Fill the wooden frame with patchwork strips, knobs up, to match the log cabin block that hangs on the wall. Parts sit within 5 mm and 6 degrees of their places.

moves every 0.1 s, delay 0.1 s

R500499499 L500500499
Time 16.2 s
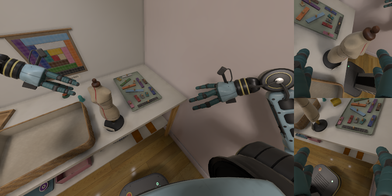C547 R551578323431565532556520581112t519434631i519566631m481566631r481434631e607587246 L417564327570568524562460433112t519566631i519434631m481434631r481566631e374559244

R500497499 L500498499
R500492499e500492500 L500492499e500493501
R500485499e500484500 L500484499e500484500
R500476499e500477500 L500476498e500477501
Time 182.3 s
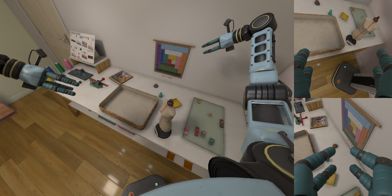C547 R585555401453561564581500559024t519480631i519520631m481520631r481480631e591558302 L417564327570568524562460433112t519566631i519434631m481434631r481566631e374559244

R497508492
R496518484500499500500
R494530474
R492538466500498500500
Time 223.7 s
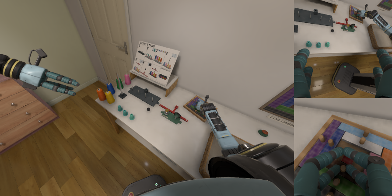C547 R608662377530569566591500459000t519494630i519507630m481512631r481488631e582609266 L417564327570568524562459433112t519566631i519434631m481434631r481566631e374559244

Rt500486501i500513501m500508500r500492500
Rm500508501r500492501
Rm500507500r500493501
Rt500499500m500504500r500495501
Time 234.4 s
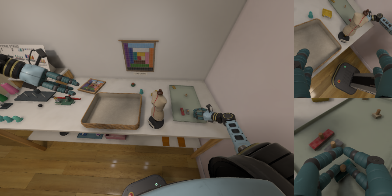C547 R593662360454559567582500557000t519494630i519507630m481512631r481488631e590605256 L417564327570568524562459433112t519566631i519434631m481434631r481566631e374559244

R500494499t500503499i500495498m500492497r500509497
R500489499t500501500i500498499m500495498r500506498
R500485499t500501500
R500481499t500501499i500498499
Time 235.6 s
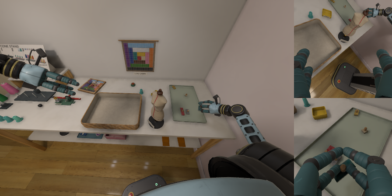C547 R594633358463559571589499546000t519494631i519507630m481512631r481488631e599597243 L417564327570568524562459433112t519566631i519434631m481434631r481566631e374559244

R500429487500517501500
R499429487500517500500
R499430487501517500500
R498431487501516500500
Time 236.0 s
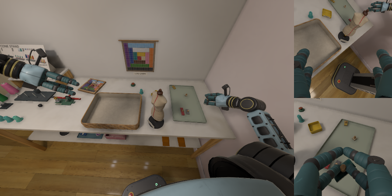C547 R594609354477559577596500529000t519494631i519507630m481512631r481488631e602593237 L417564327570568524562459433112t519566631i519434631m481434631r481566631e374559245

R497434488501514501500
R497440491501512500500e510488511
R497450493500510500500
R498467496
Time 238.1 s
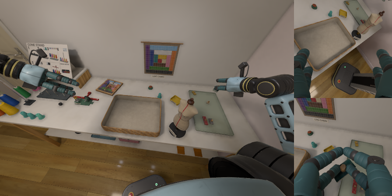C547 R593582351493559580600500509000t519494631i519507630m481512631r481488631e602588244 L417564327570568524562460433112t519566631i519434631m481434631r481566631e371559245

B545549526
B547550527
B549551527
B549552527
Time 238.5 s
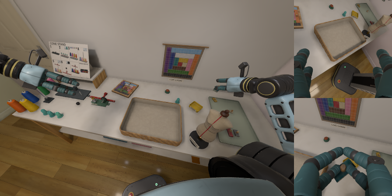C547 R593582351493559580600500509000t519494631i519507630m481512631r481488631e602588244 L417564327570568524562460433112t519566631i519434631m481434631r481566631e370559245

B549552528
B548551528
B547551527
B546550526
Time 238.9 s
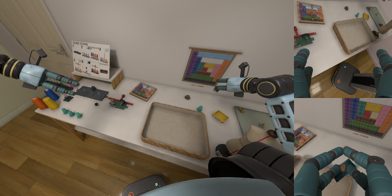C547 R593582350493559580600500509000t519494631i519507630m481512631r481488631e602588243 L417564327570568524562459433112t519566631i519434631m481434631r481566631e371559244

B545547525
B543544524
B540542523
B537539521
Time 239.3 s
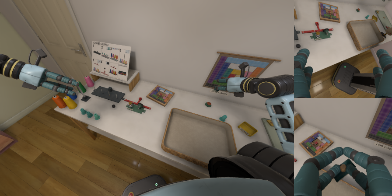C547 R593581350493559580600500509000t519494631i519507630m481512631r481488631e603588243 L417564327570568524562459433112t519566631i519434631m481434631r481566631e372559244

B533535519
B529531517
B526527515
B522522512
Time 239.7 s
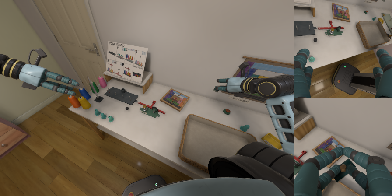C547 R593581350493559580600500509000t519494631i519507630m481512631r481488631e605588242 L417564327570568524562459433112t519566631i519434631m481434631r481566631e373559244

B517517509
B512513507
B507508504
hold
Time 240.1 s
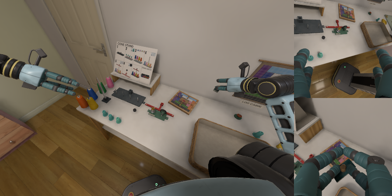C547 R593581350493559580600500509000t519494631i519507630m481512631r481488631e606588240 L417564327570568524562459433112t519566631i519434631m481434631r481566631e375559244

hold
hold
hold
hold
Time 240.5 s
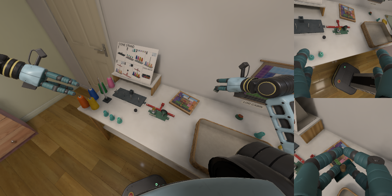C547 R593582351493559580600500509000t519494631i519507630m481512631r481488631e605588241 L417564327570568524562460433112t519566631i519434631m481434631r481566631e374559245

hold
hold
hold
hold
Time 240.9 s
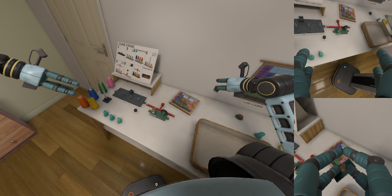C547 R593581351493559580600500509000t519494631i519507630m481512631r481488631e606588241 L417564327570568524562459433112t519566631i519434631m481434631r481566631e375559244

hold
hold
R499501500
R498508506
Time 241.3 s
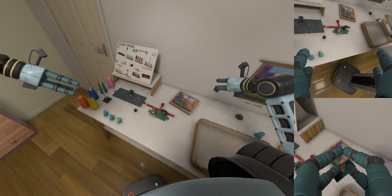C547 R593582351493559580600500509000t519494631i519507630m481512631r481488631e606588241 L417564327570568524562459433112t519566631i519434631m481434631r481566631e374559244

R497518513500499500500
R495529523
R493538530500498500500
R491545536
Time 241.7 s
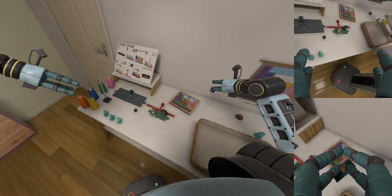C547 R592588356492559580600500510000t519494631i519507630m481512631r481488631e606588243 L417564327570568524562460433112t519566631i519434631m481434631r481566631e374559245

R490549539501498500500e503495524
R489551541501498500500
R488551542501497500500
R488551542500497500500
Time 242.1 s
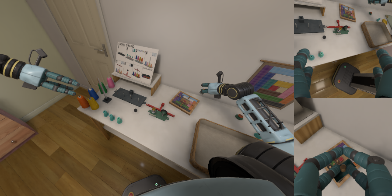C547 R588608372489559580599500513000t519494631i519507630m481512631r481488631e607587253 L417564327570568524562460433112t519566631i519434631m481434631r481566631e374559244

R488551543500497499500
R489551542500497499500
R490551542
R490552540501498500500
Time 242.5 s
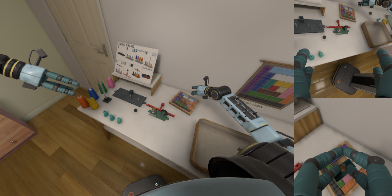C547 R584623385487560579599500516000t519494631i519507630m481512631r481488631e605587264 L417564327570568524562460433112t519566631i519434631m481434631r481566631e374559244

R488552539501498500500
R488552535501497500500
R488550531
R491545522
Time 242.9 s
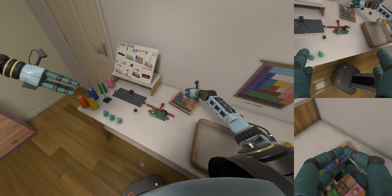C547 R581644400485559579598500519000t519494631i519507630m481512631r481488631e591594281 L417564327570568524562460433112t519566631i519434631m481434631r481566631e374559244

R494540513
R497532506
R498525501
R499515499
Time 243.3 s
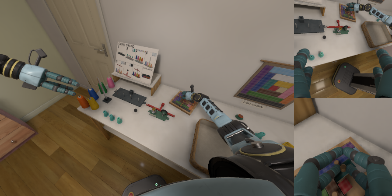C547 R580655403484559579598500520000t519494631i519507630m481512631r481488631e584596287 L417564327570568524562460433112t519566631i519434631m481434631r481566631e374559244

hold
R500501499500500500500
hold
hold
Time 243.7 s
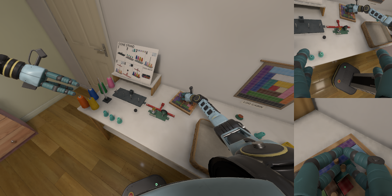C547 R580658403484559579598500520000t519494631i519507630m481512631r481488631e581597288 L417564327570568524562460433112t519566631i519434631m481434631r481566631e374559244

hold
R500500499
R500501498
R500502498
R500503498
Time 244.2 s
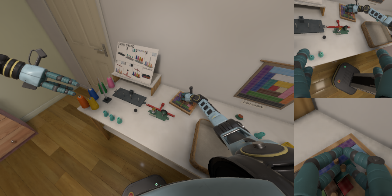C547 R580658403484559579598500520000t519494631i519507630m481512631r481488631e580597289 L417564327570568524562459433112t519566631i519434631m481434631r481566631e374559244

R499504499
R499505499
R500505499
R500505498
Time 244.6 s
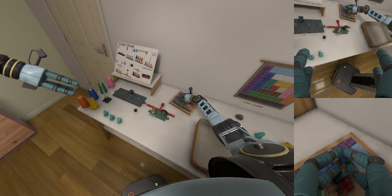C547 R580660403484559579598500520000t519494631i519507630m481512631r481488631e578597290 L417564327570568524562459433112t519566631i519434631m481434631r481566631e374559244

hold
hold
hold
R500499499
hold
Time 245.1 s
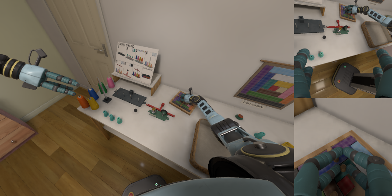C547 R579661403484559579598500520000t519494631i519507630m481512631r481488631e578598290 L417564327570568524562459433112t519566631i519434631m481434631r481566631e374559244

hold
hold
Rt500500499i500498499m500495498r500505498
Rt500495500i500504500m500500499r500499499
Rt500488501i500511501m500506500r500494500
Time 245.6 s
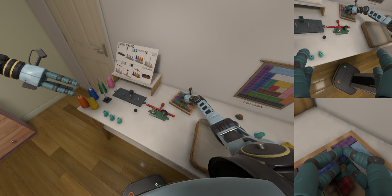C547 R579661403484559579598500520000t519492630i519507630m481513631r481488631e577598290 L417564327570568524562459433112t519566631i519434631m481434631r481566631e374559244

Rt500487501i500513501m500508500r500492500
Rr500492500
Rr500495500
Rr500498500
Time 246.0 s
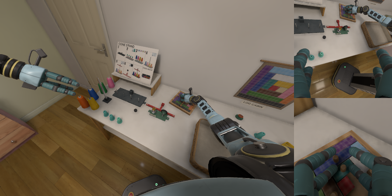C547 R579661403484559579598500520024t519480631i519520631m481520631r481480631e577598290 L417564327570568524562459433112t519566631i519434631m481434631r481566631e374559244

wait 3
R500494498
R500486498
R500475498
R500465496500501500500
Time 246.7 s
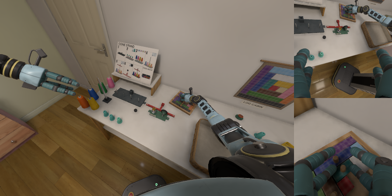C547 R580659403484559579598500519025t519480631i519520631m481521631r481480631e581597288 L417564327570568524562459433112t519566631i519434631m481434631r481566631e374559244

R503455491500502500500
R505446485500503500500
R509441479500504500500
R512440473499505500500e539480471
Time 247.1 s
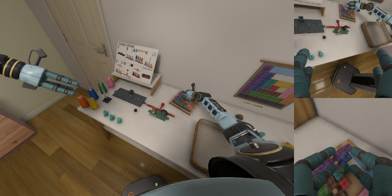C547 R581644400487559580599499517025t519479631i519520631m481521631r481480631e592594280 L417564327570568524562459433112t519566631i519434631m481434631r481566631e374559244

R514441468499506500500e538476470
R515443465500506500500
R516446462500506500500
R518448460499506500500
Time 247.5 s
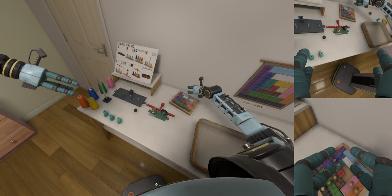C547 R586624390493560580600499510025t519479631i519520631m481521631r481480631e605585269 L417564327570568524562459433112t519566631i519434631m481434631r481566631e374559244

R519451458499506501500
R520452455499507501500
R522455453499507500500
R524457451499507500500
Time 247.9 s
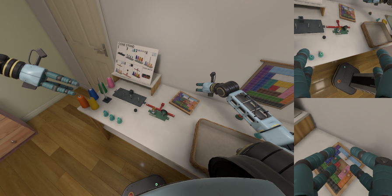C547 R592608376498560580600500503025t519480631i519520631m481521631r481480631e608584255 L417564327570568524562459433112t519566631i519434631m481434631r481566631e374559244

R526460449499507500500
R526463448499507500500e494509463
R527465447499507500500e493508464
R527467446499507500500e491508465
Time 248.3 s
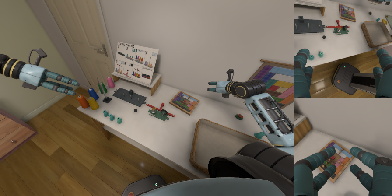C547 R600594359504561579600500495025t519480631i519520631m481521631r481480631e606588243 L417564327570568524562459433112t519566631i519434631m481434631r481566631e374559244

R527470445499506500500e489508466
R526474446499506500500e487508468
R524478449499505500500e487507471
R522483454499504500500e487506475
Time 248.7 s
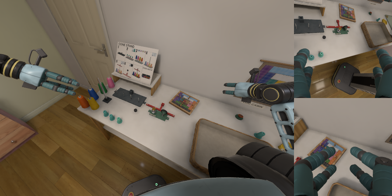C547 R609584341510561579599500488025t519480631i519520631m481521631r481480631e602590231 L417564327570568524562459433112t519566631i519434631m481434631r481566631e374559245

R516488465499503500500
R510493479
hold
hold
